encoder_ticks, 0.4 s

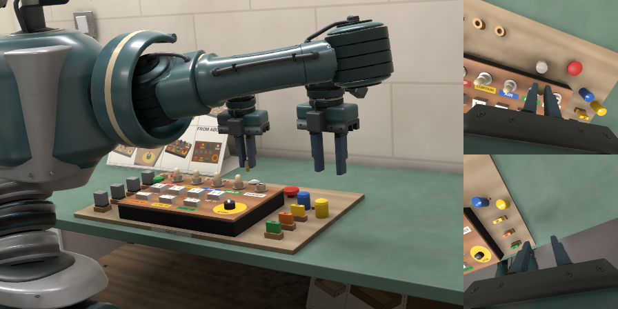R joints 118 74 -122 116 -86 83 -131, 384 -350 162, -1 -1 -100, -17 -99 1, 40. L joints 76 -6 -76 56 67 -93 64, 530 -67 107, 5 1 -100, 9 -100 0, 13. Torso joints 375. Base. Camera -730 -902 530, 79 55 -26, 55 -83 -9
3389,2893,663,3370,1073,2993,561,40,2912,1985,1178,2684,2814,992,2777,13,375,0,0,2048

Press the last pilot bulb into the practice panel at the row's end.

3388,2892,663,3370,1073,2993,561,40,2896,1908,1170,2663,2794,994,2831,10,375,0,0,2048
